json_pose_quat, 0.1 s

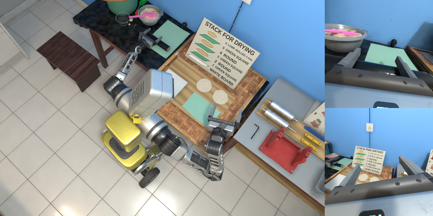R 339 -303 429, 92 40 -7, 40 -86 31, 110. L 599 484 58, 99 13 -10, 13 -99 0, 100. Base. Camera -215 -386 1471, 29 26 -92, 73 -68 4
{"right": {"position": [0.339, -0.303, 0.429], "rotation": [0.032, -0.684, -0.258, -0.681], "gripper": 0.110}, "left": {"position": [0.599, 0.484, 0.058], "rotation": [0.044, -0.740, -0.048, -0.669], "gripper": 0.100}, "base": [0.000, 0.000, 0.000]}

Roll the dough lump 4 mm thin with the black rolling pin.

{"right": {"position": [0.340, -0.302, 0.429]}, "left": {"position": [0.601, 0.484, 0.055], "rotation": [0.044, -0.743, -0.045, -0.666]}, "base": [0.000, 0.000, -0.001]}
